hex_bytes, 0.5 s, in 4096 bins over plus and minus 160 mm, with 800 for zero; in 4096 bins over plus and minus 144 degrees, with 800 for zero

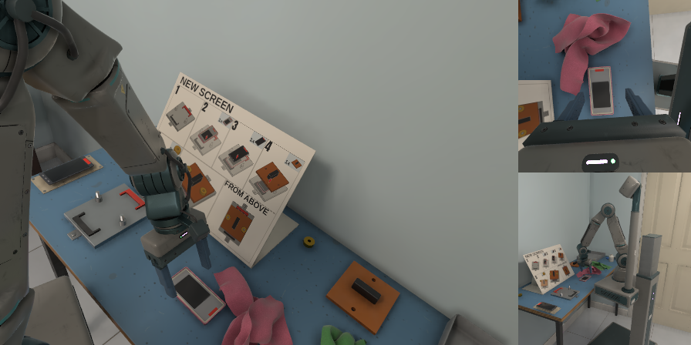R -46 594 378, 28 93 -23, -64 0 -77, 76. Camera 673, 10 64 76, 99 -15 0

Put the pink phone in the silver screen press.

77376BABB7FF7FF8074F2
